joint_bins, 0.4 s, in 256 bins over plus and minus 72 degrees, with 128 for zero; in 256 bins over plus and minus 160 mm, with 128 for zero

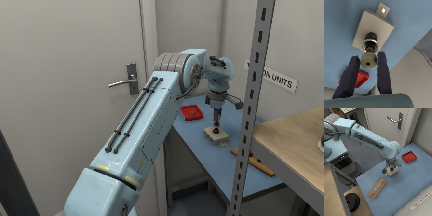R joints -43 61 -6 54 -16 78 -115, 583 439 107, -1 0 -100, -77 -64 1, 31. Torso joints 523. Camera 126 -249 609, 28 83 -49, 94 -35 -5

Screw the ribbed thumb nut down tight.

136 130 144 124 112 130 63 108 128
